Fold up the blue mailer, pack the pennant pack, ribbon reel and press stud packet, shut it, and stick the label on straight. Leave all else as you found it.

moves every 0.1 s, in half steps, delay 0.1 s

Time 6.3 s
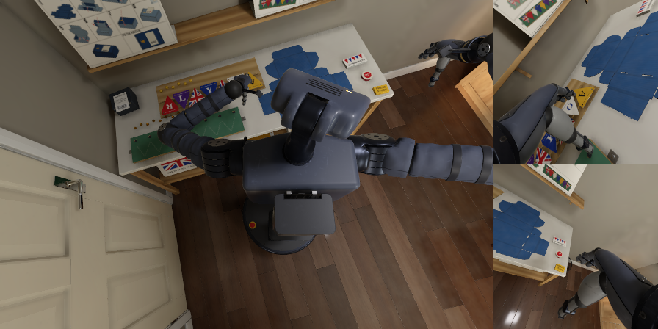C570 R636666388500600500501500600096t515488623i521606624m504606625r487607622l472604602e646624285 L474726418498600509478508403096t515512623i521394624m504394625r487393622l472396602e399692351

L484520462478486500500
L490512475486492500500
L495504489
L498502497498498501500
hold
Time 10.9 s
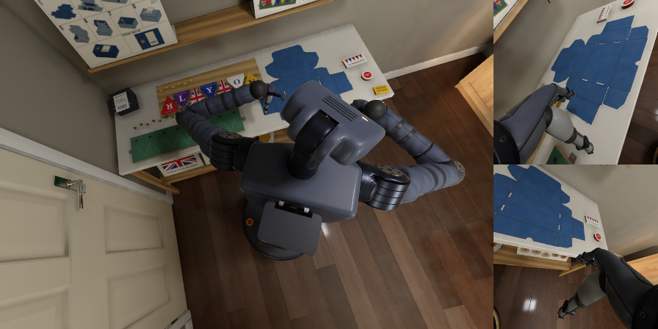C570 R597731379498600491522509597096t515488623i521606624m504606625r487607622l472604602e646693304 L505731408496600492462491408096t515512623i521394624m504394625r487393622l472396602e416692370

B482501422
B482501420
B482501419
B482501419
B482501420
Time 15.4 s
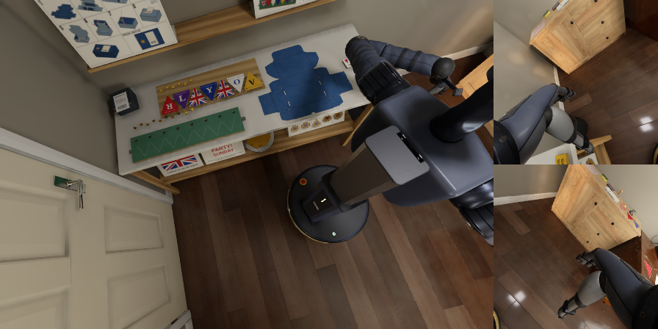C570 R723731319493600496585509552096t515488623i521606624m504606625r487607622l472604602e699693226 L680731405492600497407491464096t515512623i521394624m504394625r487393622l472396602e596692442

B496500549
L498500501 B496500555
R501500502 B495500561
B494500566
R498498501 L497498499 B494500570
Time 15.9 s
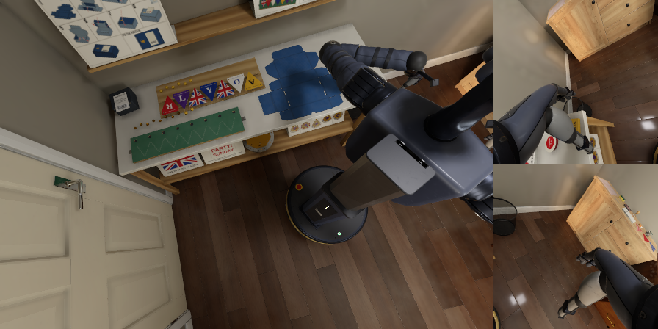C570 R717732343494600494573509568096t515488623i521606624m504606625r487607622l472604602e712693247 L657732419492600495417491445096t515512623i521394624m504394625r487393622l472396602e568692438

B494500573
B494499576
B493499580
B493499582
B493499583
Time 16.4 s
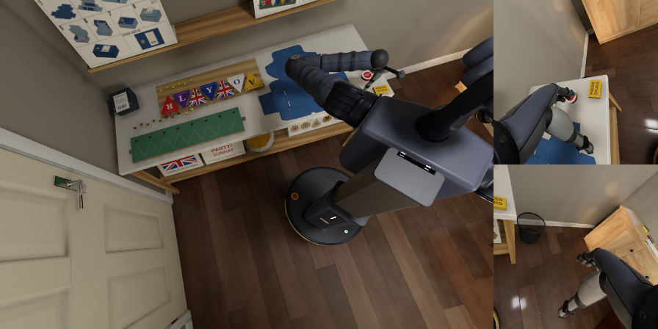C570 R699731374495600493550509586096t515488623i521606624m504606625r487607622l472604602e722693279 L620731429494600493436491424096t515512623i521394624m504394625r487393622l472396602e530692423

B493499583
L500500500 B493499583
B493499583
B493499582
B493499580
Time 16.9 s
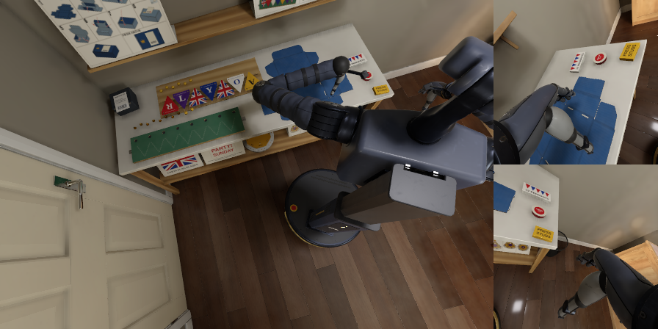C570 R671731400498600492521509597096t515488623i521606624m504606625r487607622l472604602e722693318 L578731428497600492463491408096t515512623i521394624m504394625r487393622l472396602e495692394

B494499577
B494499573
B494499569
B495499565
B495499560
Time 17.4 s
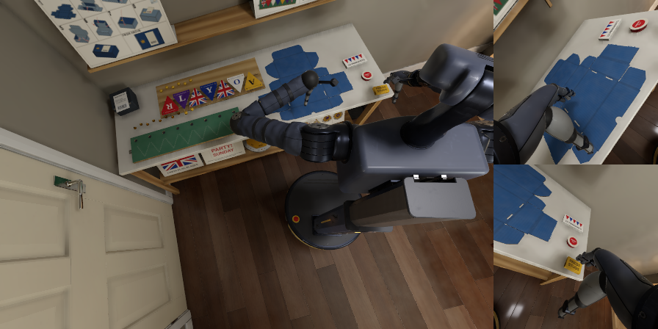C570 R640731415501600491493509599096t515488623i521606624m504606625r487607622l472604602e712693351 L543731416499600491490491401096t515512623i521394624m504394625r487393622l472396602e473692359

B496499555
R502500499 B496500549
L503500501 B497500543
B497500537
B498500530
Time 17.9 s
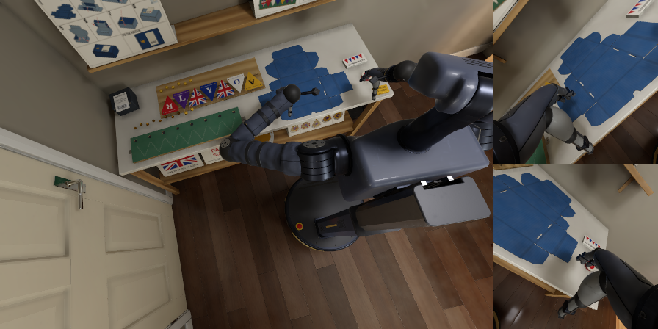C570 R617731420502600492474509596096t515488623i521606624m504606625r487607622l472604602e700693372 L522731403501600491509491401096t515512623i521394624m504394625r487393622l472396602e463692332

B498500523
B499500515
R504500499 L501500502 B499500508
hold
hold
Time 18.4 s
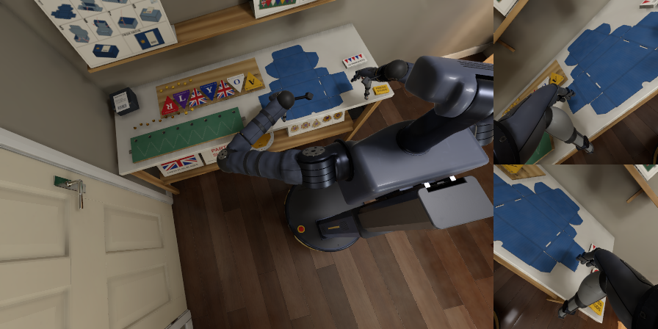C570 R610731421503600492468509594096t515488623i521606624m504606625r487607622l472604602e694693379 L516731398501600491516491402096t515512623i521394624m504394625r487393622l472396602e461692321

R500500500
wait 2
R492516537500502500500 L482516534500498500500
R483532577500504500500 L464532568500494500500
R477540593500504500500 L457540583500492500500
R477540593500504500500 L457540583500492500500
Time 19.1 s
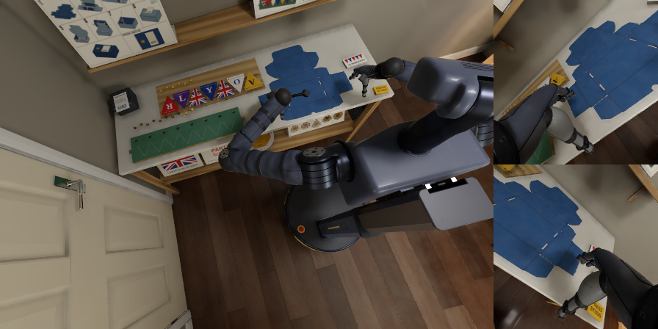C570 R608735429503600492469509595096t515488623i521606624m504606625r487607622l472604602e690695381 L513735405501600491518491402096t515512623i521394624m504394625r487393622l472396602e463694324

R479538590502504499500 L458538580500494500500
R480536588503504501500 L459536579503494501500
R480536591503506501500 L459536581503492501500
R479534587e443502529 L460536576502492499500
R487522552 L474522547
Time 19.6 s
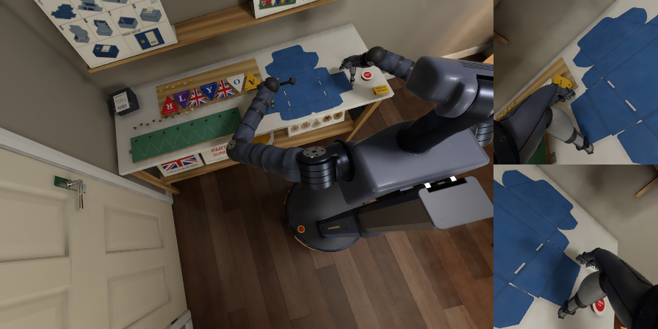C570 R603745454502600491473509596096t515488623i521606624m504606625r487607622l472604602e675699389 L501745427502600491524491403096t515512623i521394624m504394625r487393622l472396602e470697335

R497506517
L502498499
R501498497 L502498499501500502500
R500500500500502500500
R499502503
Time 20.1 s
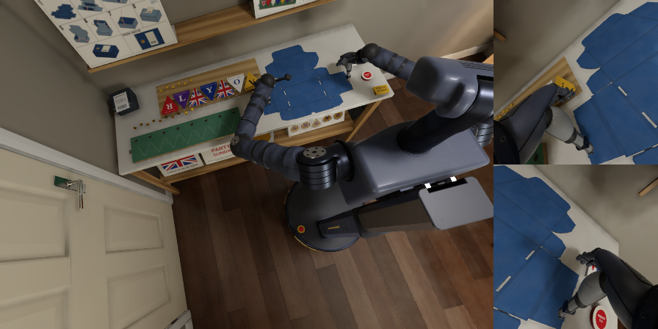C570 R601748460502600492474508596096t515488623i521606624m504606625r487607622l472604602e671699391 L498748433503600492526491404096t515512623i521394624m504394625r487393622l472396602e473698338

hold
L501498497
hold
R499498498
hold
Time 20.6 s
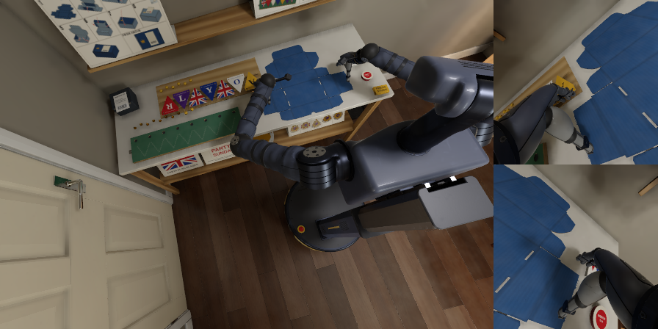C570 R601748461502600492475509596096t515488623i521606624m504606625r487607622l472604602e670699392 L498748433502600492526491404096t515512623i521394624m504394625r487393622l472396602e473698338

hold
hold
R499528498 L501528497
R499552496 L499552496e505512494
R500550490 L502550492
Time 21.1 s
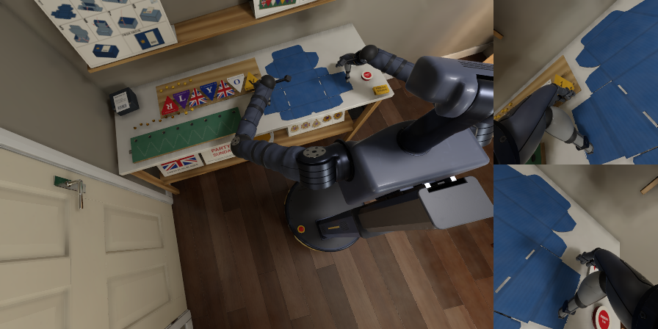C570 R601752460502600492475509596096t515488623i521606624m504606625r487607622l472604602e670699391 L498752432502600491526491404096t515512623i521394624m504394625r487393622l472396602e473699338

R504532485 L503530486
R509514470 L510514469
R513504452 L513504452
R518502437 L516502438
R520502430 L518502430
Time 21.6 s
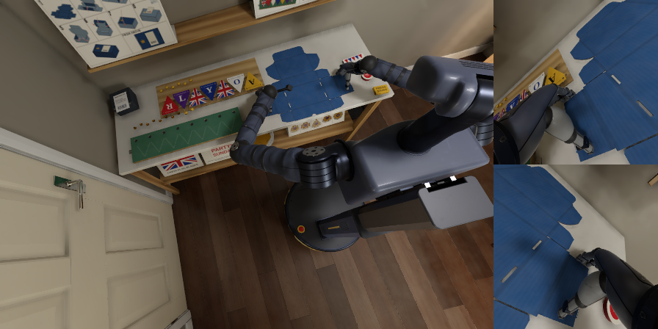C570 R603758452502600492475508596096t515488623i521606624m504608625r487607622l472604602e673703387 L500758425502600492526492404096t515512623i521394624m504392625r487393622l472396602e472701332

R521502428m500498500e546498471 L520502426
R519502429m500498501 L519502429m500502500
R516502438m500498501 L517502440m500502501
R513498455m500497501 L513498455m500503501
R505482479 L505480479
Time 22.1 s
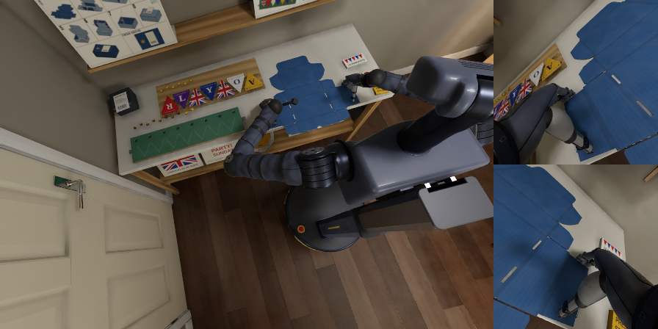C570 R607757434502600493475508596096t515488623i521606624m504607625r487607622l472604602e685703379 L505758407502600492526492404096t515512623i521394624m504393625r487393622l472396602e466701319

R497464495497498499500 L498464497498502501500e486478505
R470460477500492500500m500501500 L488464493500516500500m500499500
R445468448504488502500 L480474477500530500500
R432476432507488503500 L473478475502536499500
R430482429506488501500e464522508 L469482480503538501500
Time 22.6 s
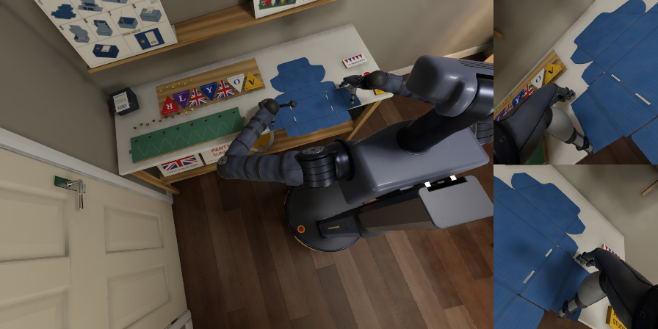C570 R600750425502600494469506595096t515488623i521606624m504606626r487607622l472604602e685703379 L502750402501600492511492401096t515512623i521394624m504394626r487393622l472396602e461694315

R428494430506488501500e456526506 L470486489504538499500
R428502430507490503500e451534499 L472488498503538498500
R428506426508492504500e447540493 L472490505504536499500
R429506425509494503500e442540489 L472492512506536498500
R429510425509494503500e438540487 L471496522508536497500
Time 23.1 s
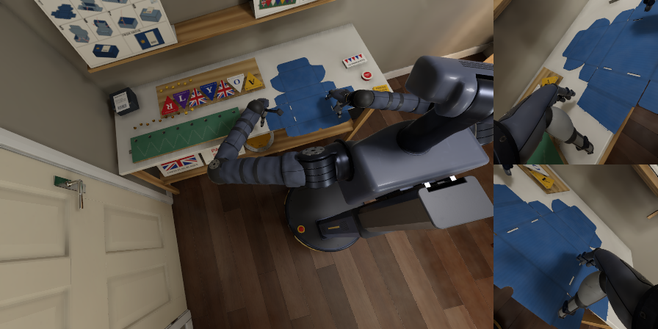C570 R580749406499600501460499592096t515488623i521606624m504606626r487607622l472604602e673712379 L494747401499600496476496403096t515512623i521394624m504394626r487393622l472396602e455684308

R434510431508496504500 L472496534511536495500
R461508457505498504500 L475500541511536495500
L477502545511532495500
L489502530508520497500
R501500502 L498500511
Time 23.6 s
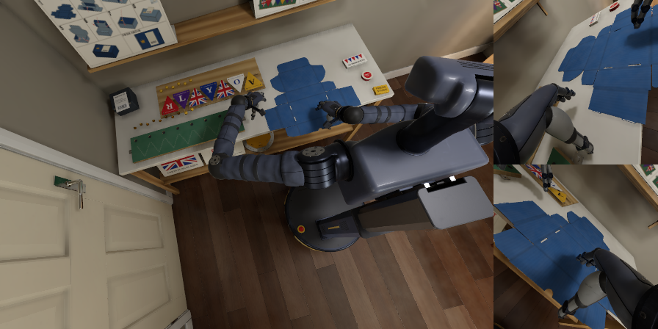C570 R569750395497600507458492590096t515488623i521606624m504606626r487607622l472604602e661720376 L487747411504600505447506415096t515512623i521394624m504394626r487393622l472396602e456684313

hold
hold
hold
hold
R501502502
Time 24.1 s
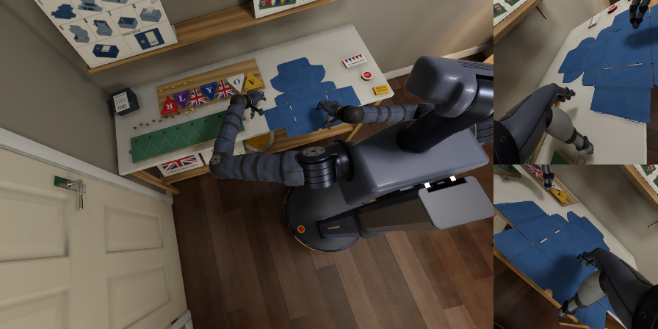C570 R569750395497600507458493590096t515488623i521606624m504606626r487607622l472604602e661719376 L487747412504600506446507416096t515512623i521394624m504394626r487393622l472396602e456685314

hold
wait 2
Lt505497501i500498499m500499499
Lt533477502i501491496m500491498r500497499
Lt556446489i503475486m500481496r499488496l498496497
Lt552421469i505465476m500467487r497476488l494493495
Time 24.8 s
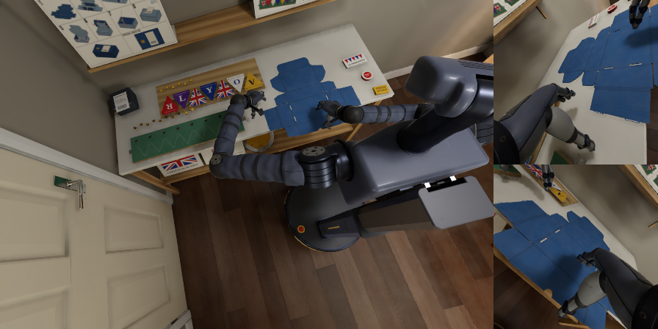C570 R569751395497600507458493590096t515488623i521606624m504606626r487607622l472604602e661719376 L487747412504600506446507416096t526506625i521393624m504391625r487392621l472396602e456685314

Lt514413454i505472477m501469484r496473484l491487489
Lt486437463i503486486m501479487l491485486
Lm500487489r498490492l494489489
Lm500493493r499492492
Lt492495498i500497496r499494493l498496496
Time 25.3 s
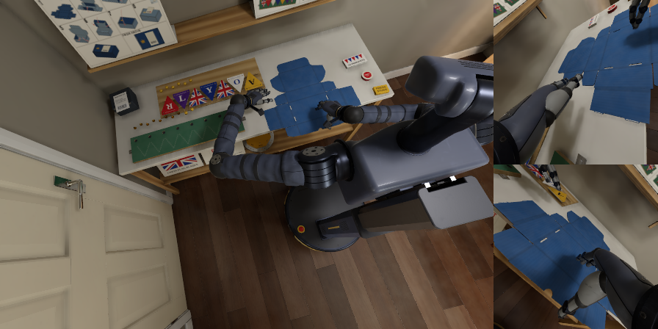C570 R569751395497600507458493590096t515488623i521606624m504606626r487607622l472604602e661719376 L487747412504600506446507416031t563401577i526360601m505350606r483361604l462382592e456685314

Rt505503501i500502499m500501499 Ll498495494
Rt534524502i501509496m500509498r500503499 Ll499496495
Rt556554489i503525486m500519496r499512496l498504497 Lt501500500
Rt551579469i505535476m500533487r497524488l494507495 Lt501500499
Rt514586454i505528477m501531484r496527484l491513489 Lt501500499
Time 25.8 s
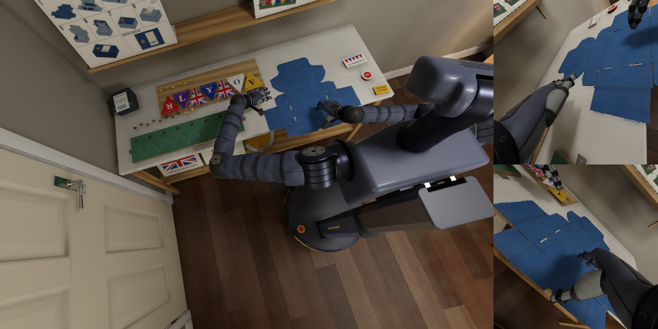C570 R569751395497600507458493590089t551511624i522615620m504616624r487611620l472605602e661719376 L487747412504600506446507416028t556397575i526359601m504347602r482355597l461380588e456685314

Rt486563463i503514486m501521487l491515486 Lt501500500
Rt479533480m500513489r498510492l494511489 Lt498499500
Rt488511493m500507493r499508492 Lt498499500
Rt492505498i500503496r499506493l498504496 Lt501500500
R498512501507500503500l498505494 L499514513505504497500t501500500
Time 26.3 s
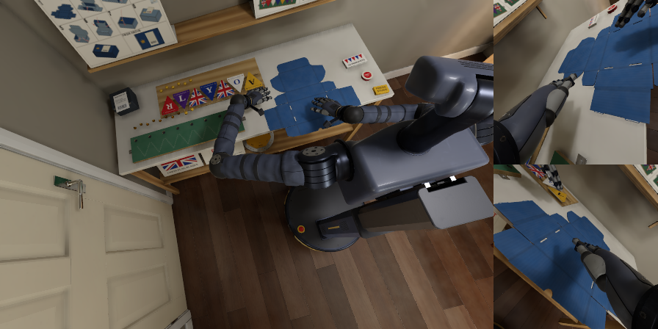C570 R569751395497600507458493590030t560601575i526640601m504652604r483641602l462618591e661719376 L487747412504600506446507416028t556396574i526359601m504347602r482355597l461380589e456685314

R494532502520498508500l499504495 L502538538513508491500t501501500
R489548502529496514500 L501556555518510488500t498499500
R488554503533496516500t501500500 L501560562520512486500t496499500
R489556505533496516500e515516468 L501560562520512486500t495498500
R491560504531498517500e509516470 L503560561520512486500t499500500
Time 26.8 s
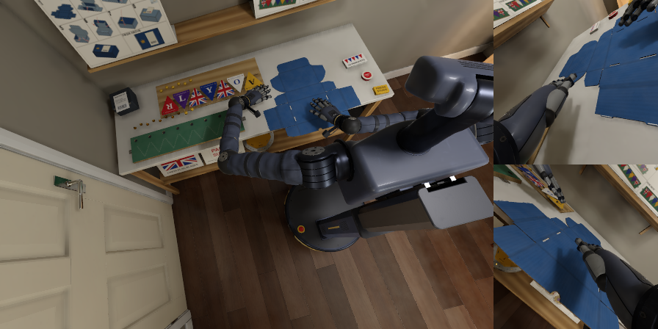C570 R567759396488596525458472586028t556604574i526641601m504653602r482645597l461620589e664723370 L488757423513598517441521422028t556396574i526359601m504347602r482355597l461380589e463696321

R493566505530500516500t499500500e499518467 L504546545517510489500t501501500
R495572503527500515500t498501500 L502524521
R495564506527500515500 L498504504t501500500
R492546510529500514500t499500500 L499498498
R491532516532500515500
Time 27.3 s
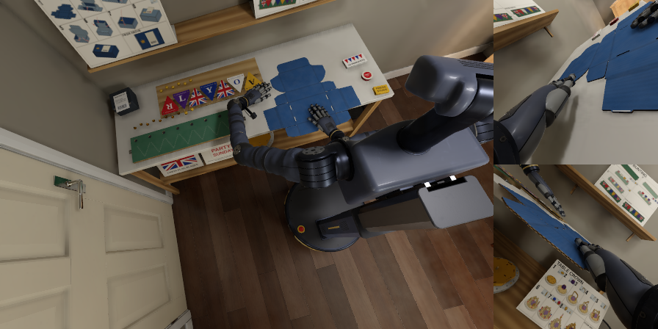C570 R564777399475583550463444574028t556604574i526641600m504653602r482645597l461620588e663728361 L489766433523594526438534429028t555396574i526359601m504347602r482355597l461380588e474705332

R491532518532500515500l499501498
R493530514521498510500t502499501i501502497l499500499 L511506517
R496526508507498503500t504498502i501502497l499499500 L533510541
R499524506499500498500i502502497r500499501l500496503 L549512561500502500500
Rt504497502i502501497l501496503 L552510566
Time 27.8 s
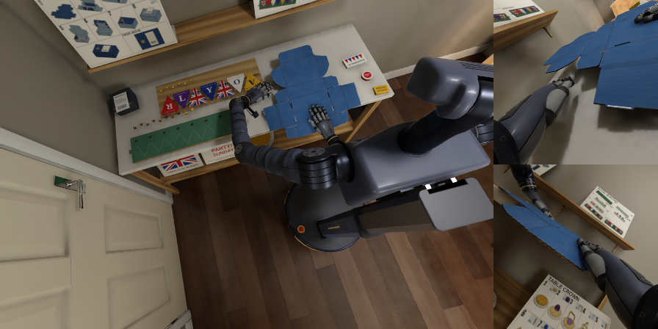C570 R562779402465564568471423557027t553606573i525643598m504653602r482645597l459625582e658730358 L493767436522594526438534429028t555396574i526359601m504347602r482355597l461380588e477706335

R501522504i502501497r501499502l501496503 L544500554500502500500
Rt504497503i502501496r501500501l501496503 L528488537
R502518499488500493500i502501496r500499502l500495503 L515484521
R504510492477500487500t505496503i501500498r500498502l500497501e517494508
R509504489469500483500t506496503i500499501l500495504
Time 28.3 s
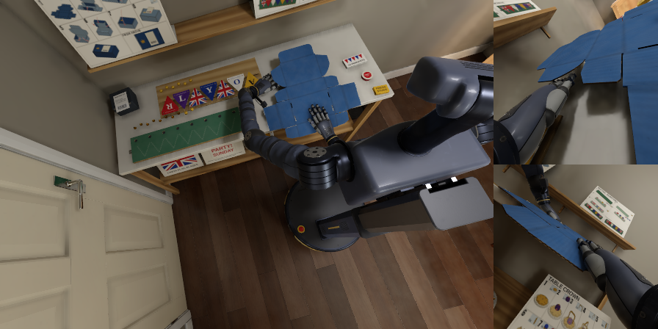C570 R562779402466566567471425559028t553606573i527644595m504654601r482647596l460625582e658730358 L503765447523594526437534430028t555396574i526359601m504347602r482355597l461380588e485705347

R510500486468500481500t506496503i499500502r501497503l500497503
R510502486468500481500t506496503i499501499r500497504l500497504 Li501497495
R510504486466500482500i499501500m500498503r500496505 Li501496495
R510508486466500482500t505496502i499499502m500497504 Li501496494
R508516487465500480500l500497504 Li500497494
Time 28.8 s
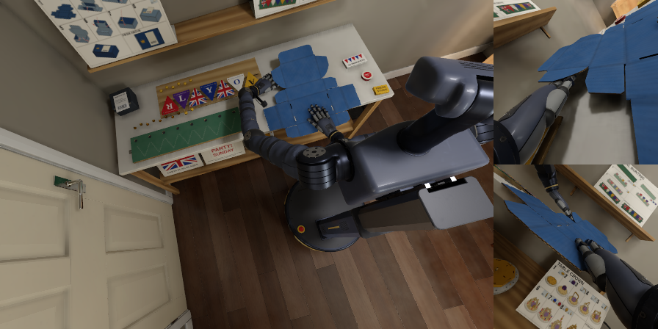C570 R564777398476585547462447576033t556604575i527646593m504656598r482648594l460623583e664728360 L503766448523594526437534430028t556396575i527359600m504347602r482355597l461380588e485705347

R508520490469498483500t504497501i499496505m501494507e496490519 L501476509501506497500i500499498
Ri499495506m501493508r501494507l500497504e498492516 L506436520504518495500i500498498
Rt503498503r501493508l500497504 L515412511503526493500t500499498i500499499
R505526494487500492500t503498503i500495506m501493508r501493508 L521416481501530497500
Rt502498503m501492509r501492509l501497504 L523432453500532500500t502500498i500499498e456480474
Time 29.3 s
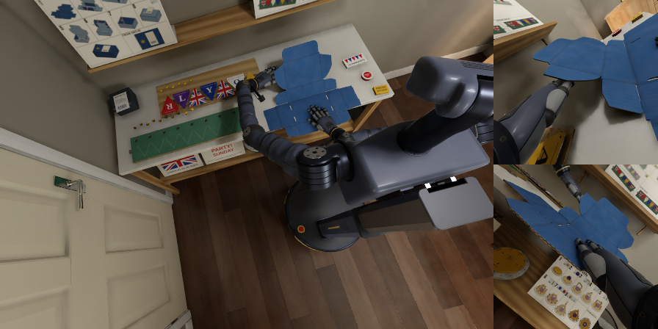C570 R565776396481591536459459582033t556603574i527646594m504656598r482647594l460623584e665727362 L505754450528593525431537439029t554396575i527357598m504347602r482355597l461379588e484700350

Rt503497503l500498503 L524454435499534498500t503500498e459486468
Rt504496503i499495506m501491510r501491510l501497504 L527472426499534498500i500499499
Ri499494507 L531484421499532498500i500500499
Rt503497502m501490511r501490510 L530498416499528498500t503501499i500499499
Rm501490511r501490510 L529514415499524498500t504501500i500499498
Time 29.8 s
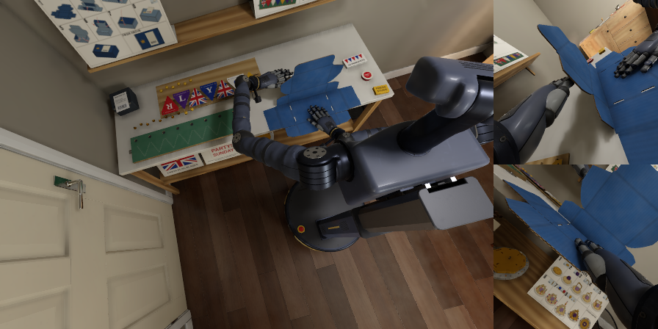C570 R565776396481591536459459582032t556603575i527645595m504656599r482647595l460623585e664727362 L512742432534593516415537462028t554395574i526358599m504347602r482355597l461379588e474698341

Rt505497501i499494507m501489511r501490510 L527534416499518498500t504501500e478512447
Rt506497501r501490510 L525550420499514498500t503501500i500498497
Rt506497501i499494507m501489511r501490510 L518544442t503502500i500498497
Ri499493507m501489512r501490511 L509524474500504500500t504502501
Rt502499501 L501506497t503502501
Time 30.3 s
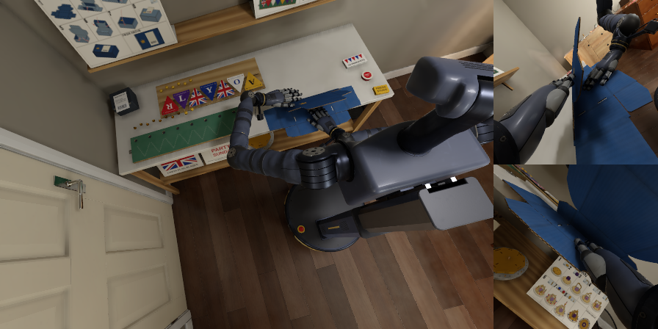C570 R565776396481591536459459582033t558602575i527645595m504655600r482646596l460622586e664727362 L520750410536593510411538475028t555395573i526358599m504347602r482355597l461379588e469701326

R505530494m501488512 Lt502501501
Ri499493507 L494490519
Rt499500500r501489510 L486470543500498500500
Rt498500500i499493508m502488512 L481460564500494500500
Rt498500500i499492508 L477464573498490501500
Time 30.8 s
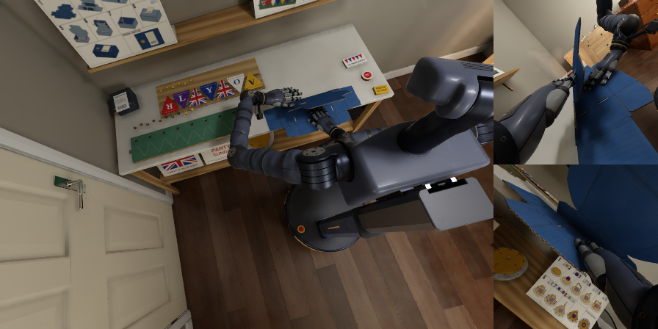C570 R565776396481591537459459581032t558603575i527644596m504654601r482645597l460622586e664727362 L519747413536593511411538476029t557397574i526359600m504347602r482355597l461379588e470701329

Rt499500500l501499501 L476476575498488501500
Rm502487513r502489511 L476490572500486500500t500500501
Rt499501500i499492509 L475502566500484500500
L473508560500480500500e516490535
Rt498501500 L471514554501478502500t499500500
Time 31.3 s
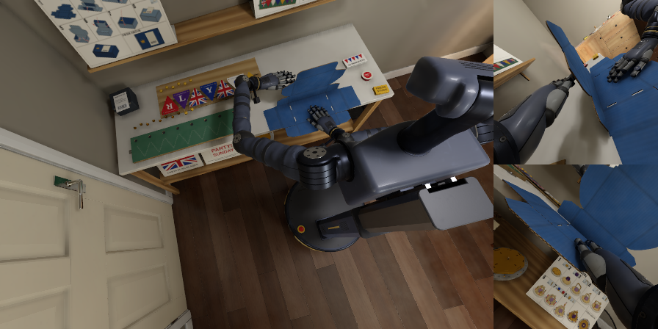C570 R565776396482591537459459581031t557603574i527644596m504654601r482645597l460622586e664727362 L512741432535593514414538465029t557397575i526359600m504347602r482355597l461379588e476698343

Rm502486513l500500501 L465518548501478502500
Rt497500500 L458522538501480502500
Rt499500500i499491509m502486514 L450528527500482500500
R506518491l501497503 L443528502500484500500t500499500l500501500
R506500491482498491500t500501500l500499500 L439520467501488502500
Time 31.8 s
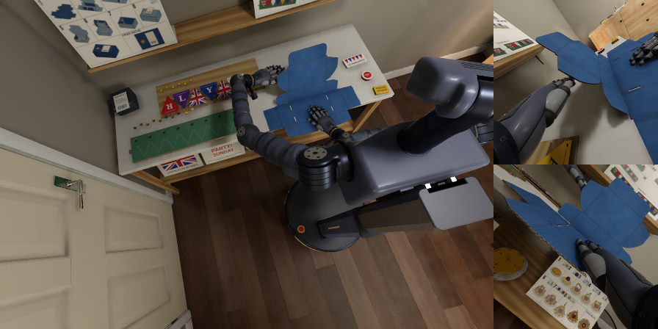C570 R565776396481591537459458581030t554604574i527644596m504654601r482645597l460623586e664727362 L502746443532593520422537449029t556397575i526359600m504347602r482355597l461379587e480696349

R506482491480498489500t500501500m502486513r502490511l500500499 L441514438499492503500
R506470491483500492500t501500500l500502498 L455508424496496505500t501500500l499496495e448500420
R514454488486502493500i499495504m501489510r501492507e508486519 L479502420496500508500t501500500e448490417
R533430480488504493500t502499500i500503497m500491507r501496503l500501499e521482517 L506494416493506512500
R546420464492504496500t501500500i501507493m499506494r499505495e532486505 L525488420492512517500t501500500
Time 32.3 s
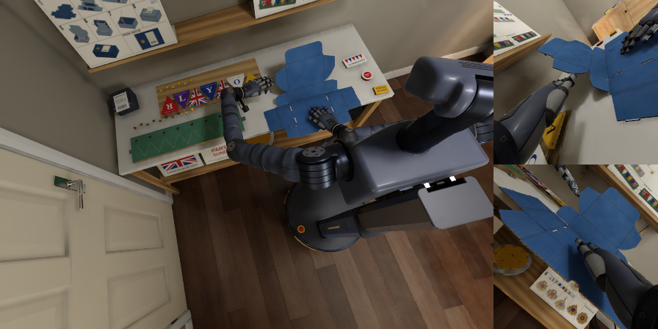C570 R567768394486595529458468585019t556604574i526635605m506641614r484634609l460623585e666725365 L489750428526594520425533444029t557397575i526359600m504347602r482355597l461380589e468697331

R552430445493506497500t499500500i501507493m499513488r498509492e533494487 L537482426493516522500t499500500
R550460427497506499500t499500500i501504496m499512489r498508493e529504468 L546480437493520522500
R542496413503506501500i500502498m499507493r499505494e526512449 L553478447493522522500t499500500
R528514428506504501500t498501501i500501499r500503496e518514452 L545482462497518517500t501500500
R511510463t499501500r500500499e506506474 L522490483498508508500t498499500
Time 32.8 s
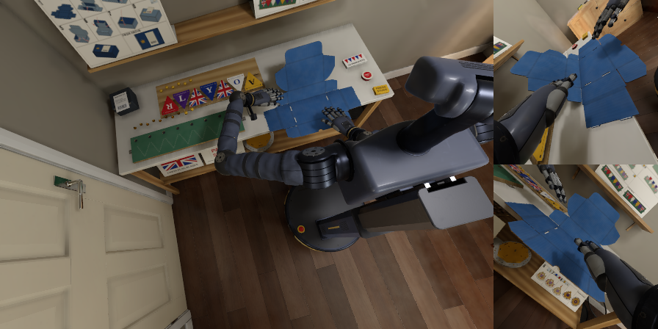C570 R579755378488596527462470588030t557603574i527643597m505652604r482643601l460623585e674725359 L499745408510599512412514455029t557397574i526359600m504347602r482355597l461379588e459690318

R503504491t498501500r500503496e500502493 Lt499499500
Rt500500499e498500501
Rt501500500
Rt501500500 Lt501500500
Lt501500500
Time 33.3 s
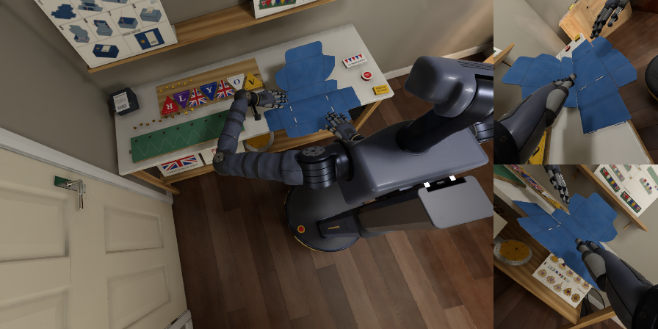C570 R581756373488595529463469587030t556604574i527643597m504653602r483642602l460623585e675725356 L501744406506599511410510458028t556396574i526359600m504347602r482355597l461379588e459688318

hold
Rt501500500 Lt501500500
Rt501500500 L502500499t499500500
hold
R500500500 L500500500t499500500
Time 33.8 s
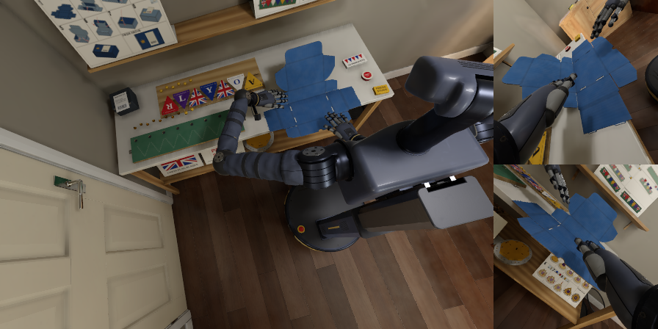C570 R581756373488595528463469587030t557603574i527643597m504653602r483642602l460623585e675725356 L501744406506599511410510458029t558397574i526359600m504347602r482355597l461379588e459689318

Rt498500500 Li501499499
Lt499501503i501502502m500509508r500502502
Rt499500500 Lt497507510i502513511m500554525r501521516l500506506
Lt492514515i502523517m500600503r505576519l506544518
Lt485519515i502525516m501595458r507602481l515577497
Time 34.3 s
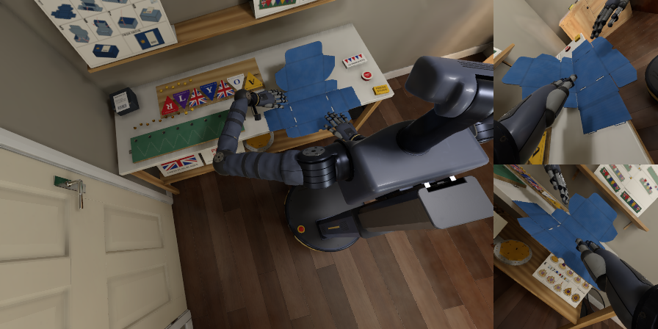C570 R581756373488595528463469587030t555604574i527643597m504653602r483642602l460623585e675725356 L501744406506599511410510458019t555399579i527363604m504365617r483362603l461381590e459689318

Lt481516510m502554443r506577446l516571459
Lt487510504i500508504m501512460l519531450
Lt493504500i500504502
Lt498503500m500500494
Lt499503501m500500497r500499495l500500498
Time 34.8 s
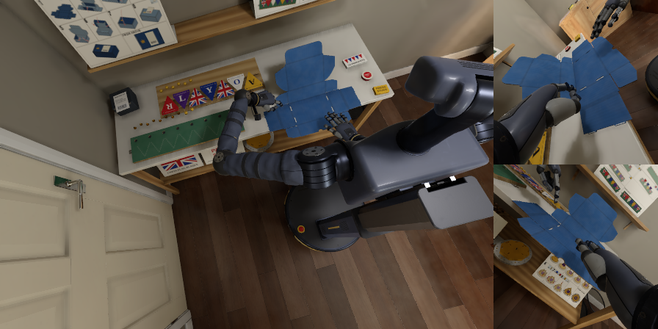C570 R581756373488595528463469587030t555604574i527643597m504653602r483642602l460623585e675725356 L501744406506599511410510458000t534419594i529389621m506460567r490464564l478463557e459689318

Rt501498503i501496505m500491508
Rt499492510i502488512m500449525r501476516l500491508 Lr500499496l500500499
Rt493485516i502475520m500402505r505423515l505457520
Rt483480516i501473518m501403455r507399476l515422500
Rt480483512m502445438r505429440l516428463
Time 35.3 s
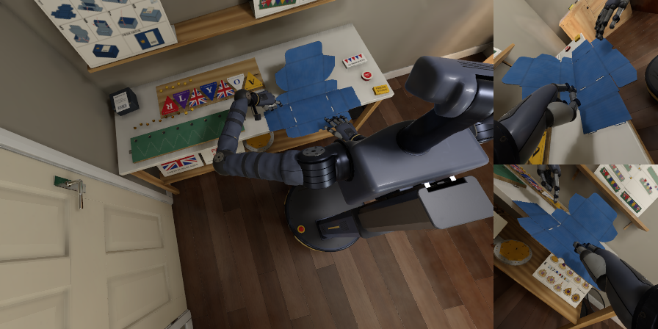C570 R581756373488595528463469587002t553596585i529630610m504595626r485608621l462608597e675725356 L501744406506599511410510458000t533422595i529390621m506460564r490463559l478462554e459689318

Rt485492503i500491504r502474449l504461453
Rt493497500i500496502m500500488r501498479l506493469
Rt499498499m500500497r500500494
R501506497503502501500t500497500r500502495l502501497 L508500502500502500500
R504530481513502505500 L545498506501506504500
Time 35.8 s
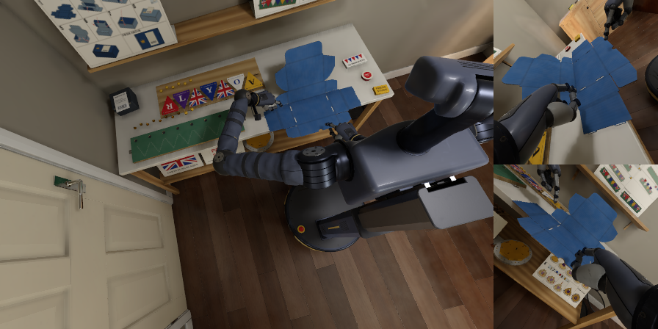C570 R581756373488595528463469587000t533580594i529610621m506540565r490536562l478537556e675725356 L501744406506599511410510458000t533422595i529390621m506460564r490463558l478462554e459689318

R507556464527500511500r500501498 L586494512501510509500
R506566467533498514500 L602492515501512512500
R502564484535498515500e494508477 L605494516501514512500
R494562509533500516500e481510494 L603500519502512511500
R490556524532500515500 L597508521501508509500
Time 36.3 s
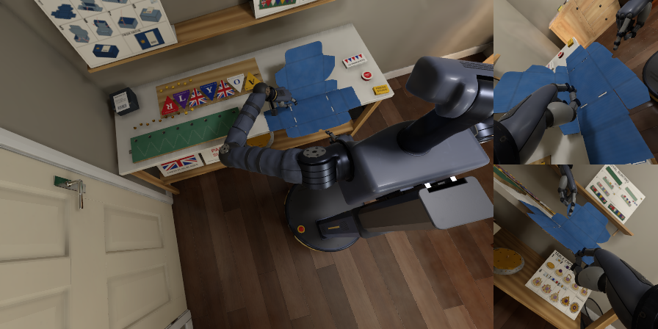C570 R582769368479584550467446577000t533578594i529610622m506540564r490538559l478538555e676728348 L522743409500599511406503467000t533422595i529390621m506460564r490463558l478462554e464692328

R494534519520498508500 L575534517501504504500
L548558513
R500500500 L524570508
L509566503
L497554495
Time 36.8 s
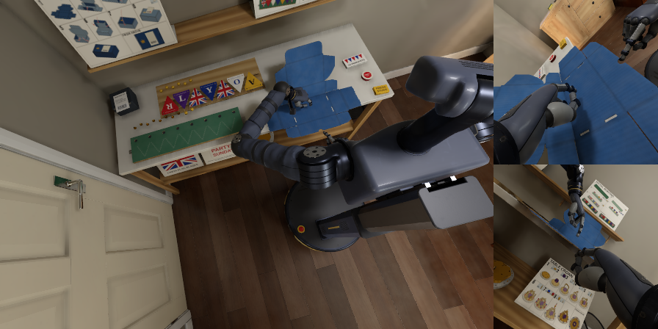C570 R580776372473574562470433568000t533578594i529610622m506540564r490538559l478538555e673729348 L540753414496599511404500470000t533422595i529390621m506460564r490463558l478462554e474700338

R499494503 L492538491
R496472519496502498500 L492522491
R492446537491502497500 Li500503501
R489424541481500494500e515482533 L499516498i501505502
R493416539472500488500e511480541 Li502506502
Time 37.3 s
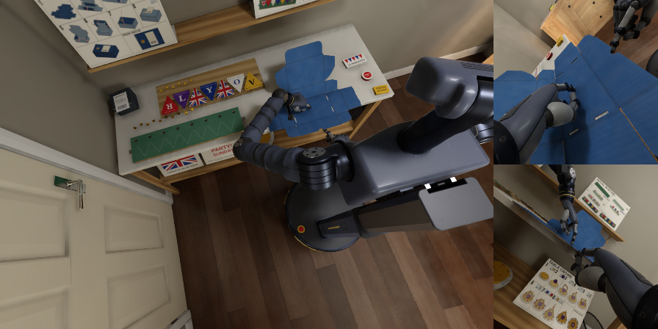C570 R579771375475577559470436570000t533578594i529606623m506540564r490538559l478538555e674728350 L539760413499599513405503470000t533422595i527385619m506460564r490463558l478462554e475703336

R492422544468498485500i500505498e503482547
R489440551465496485500e494482552 Li503508503
R489458558465494485500i500507498e486478558
R486472565465494485500i500508497e481474564 Li504511504
R485492571467494484500i501509497e476472565 Li504509504
